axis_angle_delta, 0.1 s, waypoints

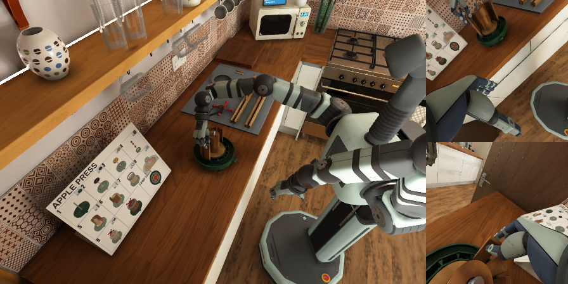R 584 -218 152, -24 20 -95, 50 86 5, 1, tips 13 30 104, 13 47 106, 6 38 52, -9 36 47. L 304 54 161, -40 5 -92, -80 47 37, 81, tips 13 10 103, 18 -89 104, 3 -89 105, -11 -90 102. Base. Camera 609 457 941, -5 -66 -75, -100 9 -1

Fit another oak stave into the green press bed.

right position: -0.1 0.0 -0.5; rotation: 0.39 0.20 -0.90 0.4; gripper: 0.0; thumb: 0.1 1.0 -0.3; index: 0.2 -0.9 -0.3; middle: 0.0 0.0 0.0; ring: 0.0 0.0 0.0
left position: 0.0 0.0 0.0
base: 0.0 0.0 0.0
